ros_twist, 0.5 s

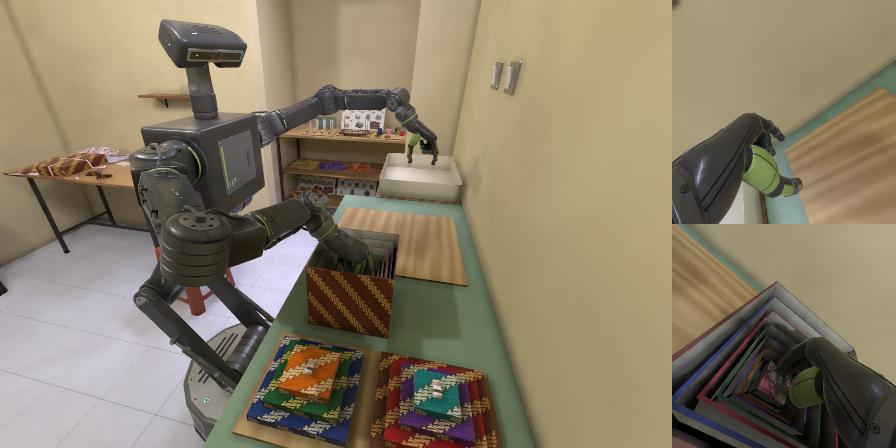R 464 -118 100, 7 2 -100, 100 5 7, 9, tips 16 35 124, 24 59 125, 7 59 125, -9 40 59, -20 38 54. L 603 350 280, 1 0 -100, -100 -1 -1, 43, tips 15 -7 125, 15 -86 126, 6 -44 75, -10 -40 66, -21 -39 60. Base. Camera 574 -729 581, -22 85 -47, 97 25 0

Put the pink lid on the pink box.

right_twist: {linear: {x: 0.000, y: 0.004, z: -0.012}, angular: {x: 0.02, y: 0.00, z: 0.02}}
right_gripper: {position: 0.000}
right_thumb: {thumb_x: 0.000, thumb_y: 0.000, thumb_z: 0.000}
right_index: {index_x: 0.000, index_y: 0.000, index_z: 0.000}
right_middle: {middle_x: 0.000, middle_y: 0.000, middle_z: 0.000}
right_ring: {ring_x: 0.000, ring_y: 0.000, ring_z: 0.000}
right_little: {little_x: 0.000, little_y: 0.000, little_z: 0.000}
left_twist: {linear: {x: 0.000, y: 0.000, z: 0.000}, angular: {x: 0.00, y: 0.00, z: 0.00}}
left_gripper: {position: 0.042}
left_thumb: {thumb_x: 0.000, thumb_y: 0.000, thumb_z: 0.000}
left_index: {index_x: 0.000, index_y: 0.000, index_z: 0.000}
left_middle: {middle_x: 0.000, middle_y: 0.000, middle_z: 0.000}
left_ring: {ring_x: 0.000, ring_y: 0.000, ring_z: 0.000}
left_little: {little_x: 0.000, little_y: 0.000, little_z: 0.000}
cmd_vel: {linear: {x: 0.000, y: 0.000}, angular: {z: 0.000}}
